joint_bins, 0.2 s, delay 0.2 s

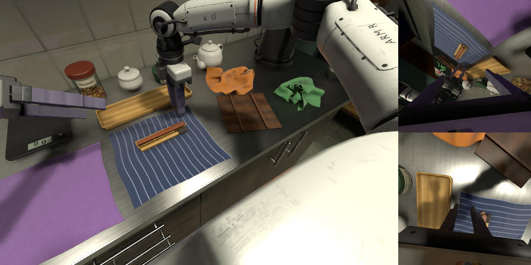R joints 102 32 -112 74 -75 78 -51, 560 -222 942, 0 0 -100, -100 0 0, 38. L joints 80 38 -76 82 124 -59 -11, 544 13 1054, 3 -82 -57, 70 42 -57, 128. Torso joints 383. Base. Head -32 50. Camera 135 -41 1348, 54 -34 -77, -53 -85 0

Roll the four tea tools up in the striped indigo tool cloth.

127 128 128 128 128 127 128 76 143 100 109 106 119 107 109 255 130 128 128 128 128 128
